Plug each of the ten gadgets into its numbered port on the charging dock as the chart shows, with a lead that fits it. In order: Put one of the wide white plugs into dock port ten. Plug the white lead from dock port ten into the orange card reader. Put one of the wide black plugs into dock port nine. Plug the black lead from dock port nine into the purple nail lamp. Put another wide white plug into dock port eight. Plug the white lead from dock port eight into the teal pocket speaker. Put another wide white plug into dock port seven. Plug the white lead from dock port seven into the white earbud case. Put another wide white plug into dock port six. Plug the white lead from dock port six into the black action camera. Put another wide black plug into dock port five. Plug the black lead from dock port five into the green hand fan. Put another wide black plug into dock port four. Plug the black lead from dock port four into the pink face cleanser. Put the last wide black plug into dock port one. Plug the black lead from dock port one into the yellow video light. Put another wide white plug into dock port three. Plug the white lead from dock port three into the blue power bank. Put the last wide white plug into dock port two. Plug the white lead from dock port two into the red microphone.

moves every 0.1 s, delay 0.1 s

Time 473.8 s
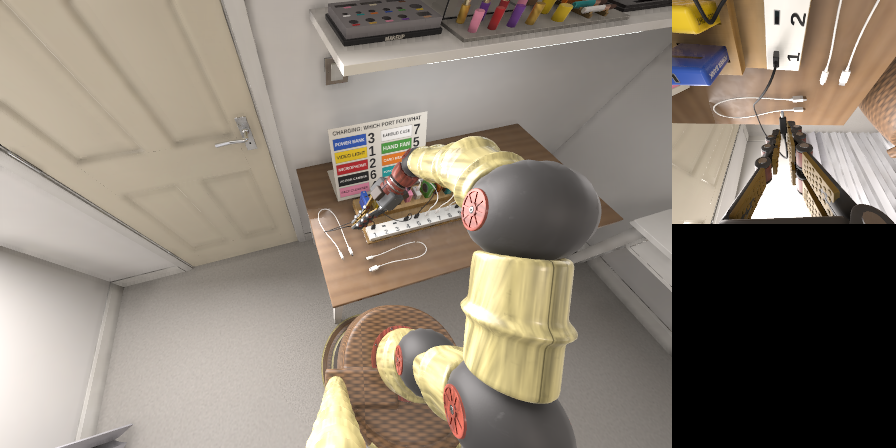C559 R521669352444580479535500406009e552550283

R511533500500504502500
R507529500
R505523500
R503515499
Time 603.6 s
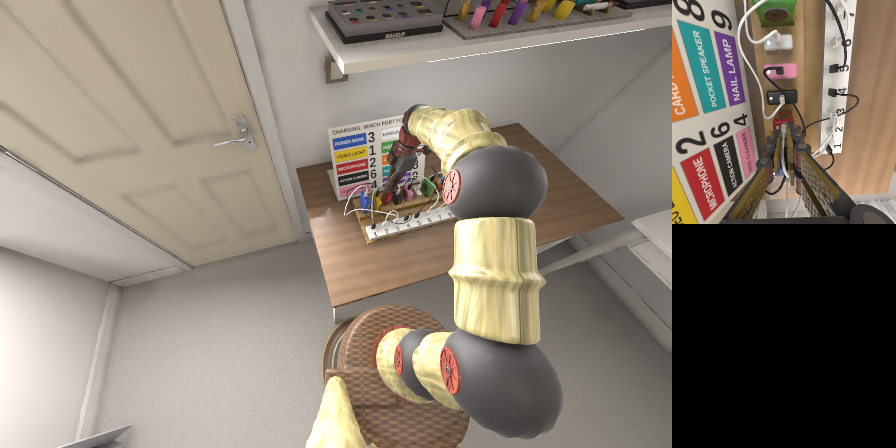C559 R552666391490600498526500403006e552557296

R500502499500500500520
R500502499
hold
R501499499
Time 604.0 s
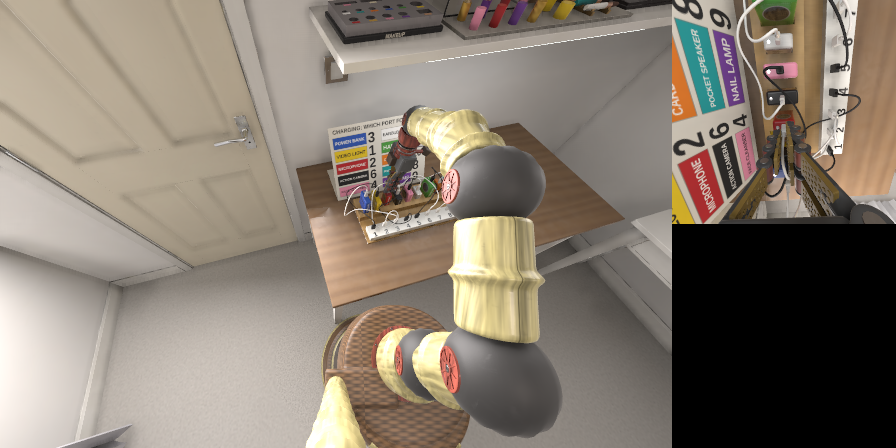C559 R552667391490600498526500403006e552557296

hold
hold
hold
hold
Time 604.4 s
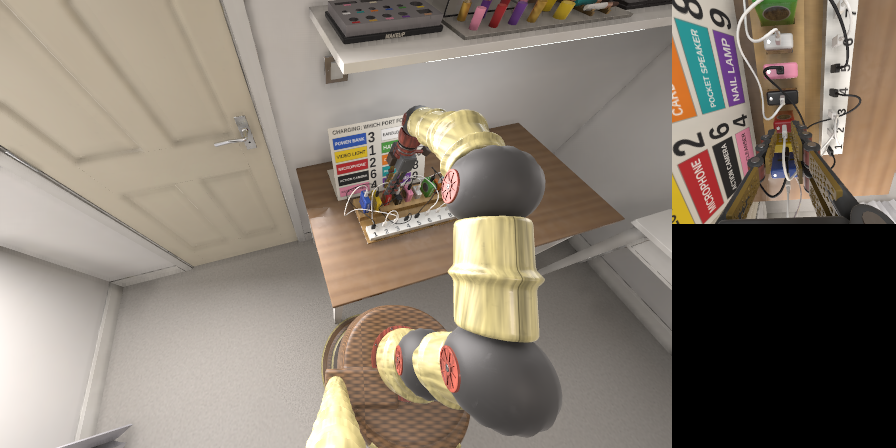C559 R552667391490600498526500403027e552557296

R501498499
R504495500
R508492501
R510486501
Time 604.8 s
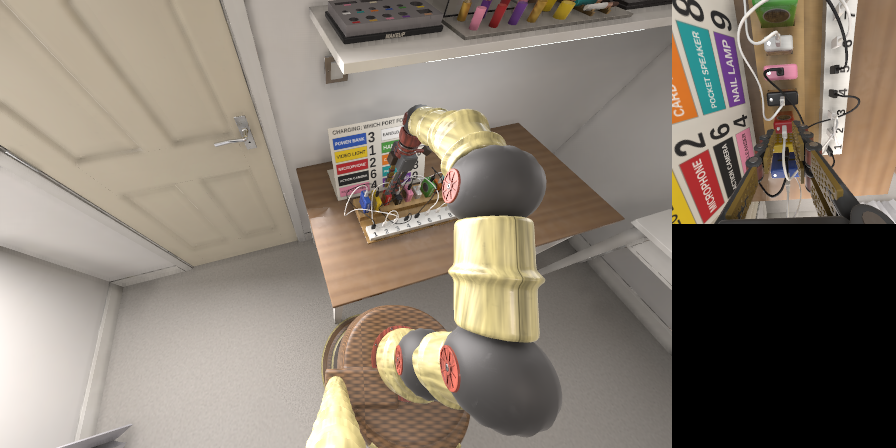C559 R553666392490600498526500403026e552557296

R511482502
R509482501
R505487500
R502493499
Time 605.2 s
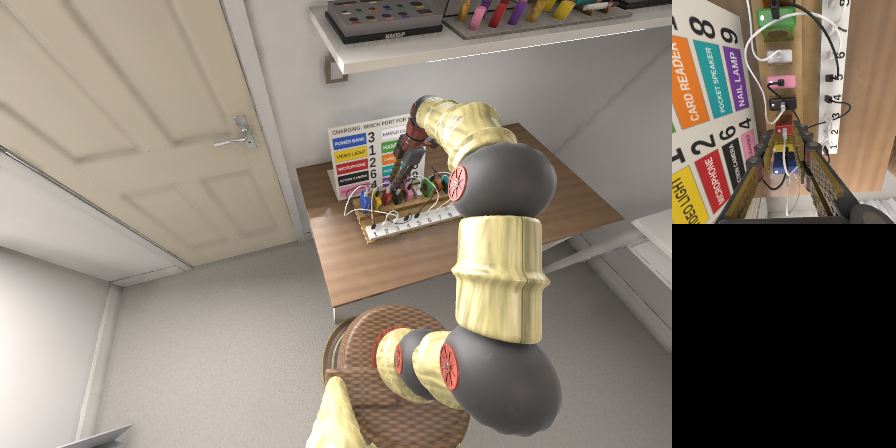C559 R556660393490599498526500403027e553556296

hold
hold
hold
R501493499500501500500
R502487497500503500500
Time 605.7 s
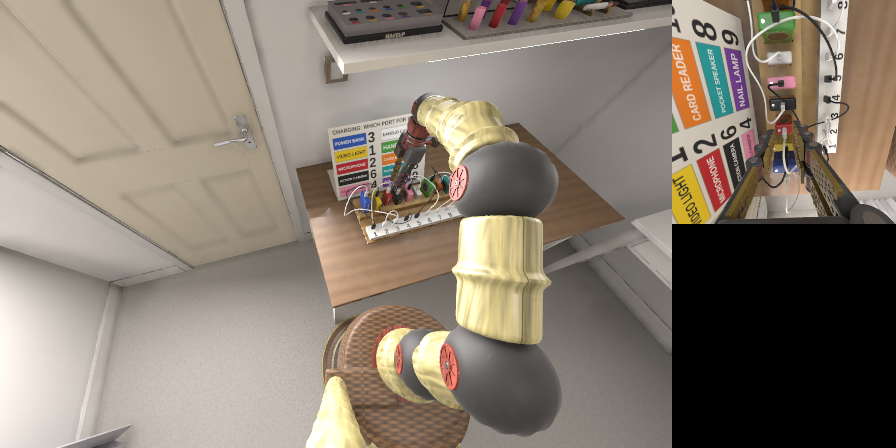C559 R557659393490600498526500403026e553555295

R504479493500508499500
R506473487500514498500
R509470481501521497500
R513472475500527496500
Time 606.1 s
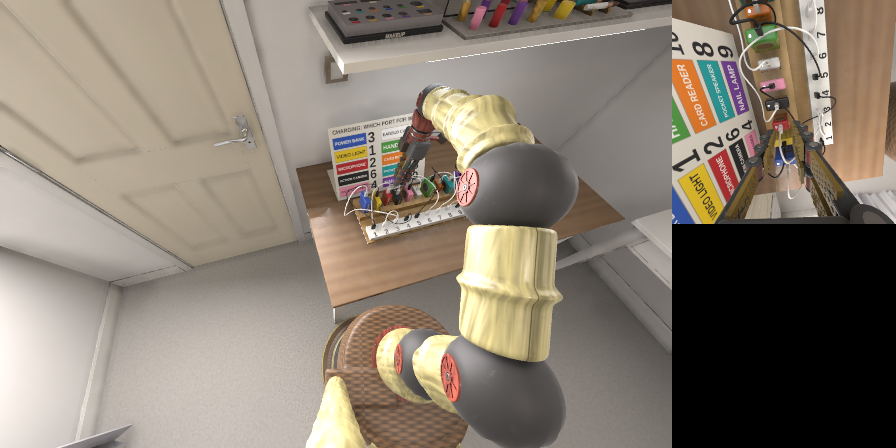C559 R558650389492600499511500401026e553552290

R516477470499530496500
R517481468499531496500
R518484466498531496500
R518485465498531497500
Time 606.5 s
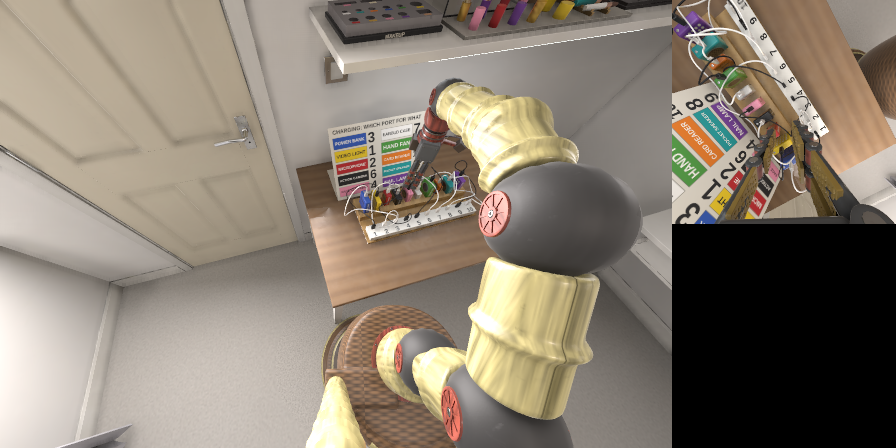C559 R565641377498600502467501406026e552546277

R519487465498531498500
R519488465499531499500
R518489465499532500500
R517489467499532500500
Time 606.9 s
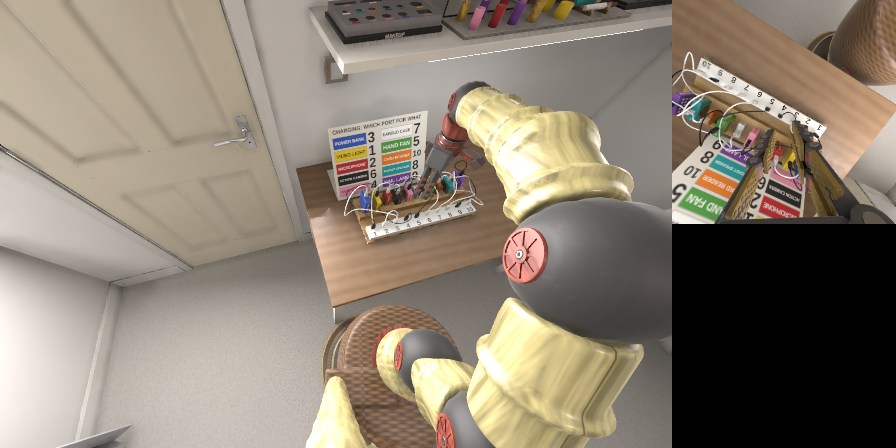C559 R572636363500600501429501430026e552542264

R515491471499529500500
R512493476499525500500
R508495484499518500500
R505496491499510500500
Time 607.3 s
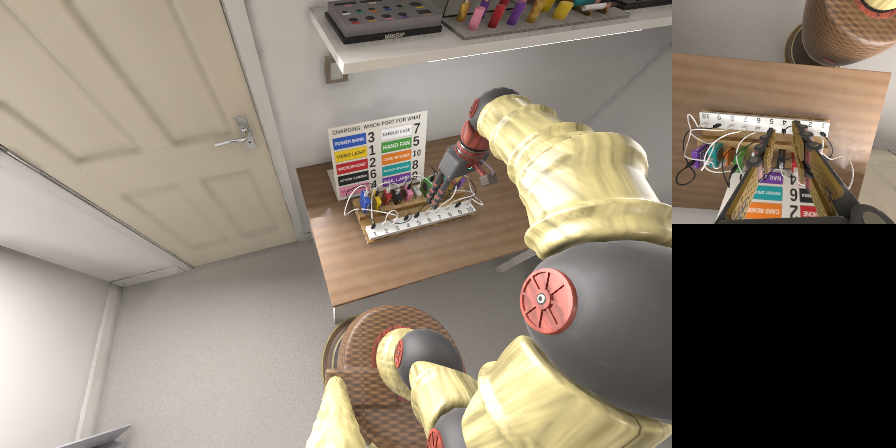C559 R578633352500600501407500463026e550541254

R502498496499505500500
R501498498
Re499506499
hold
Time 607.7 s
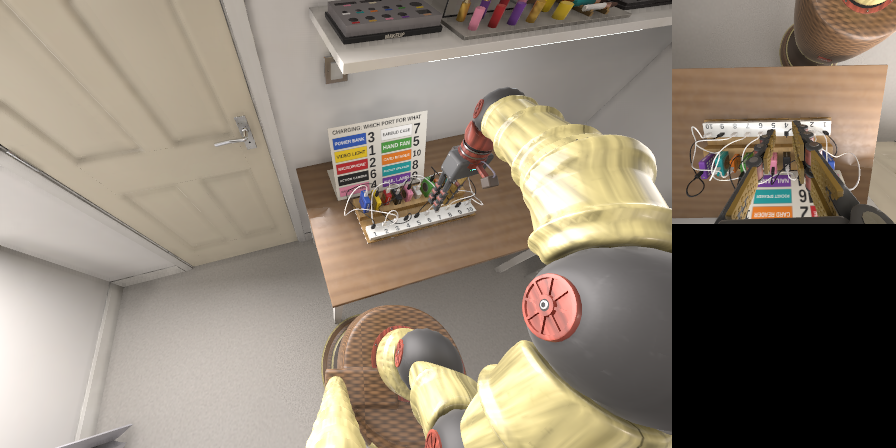C559 R579633350500600500405500470026e550540253

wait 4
R500499499500500500540
R500499499500500500540
R501499499500500500540
R501498499501500500540
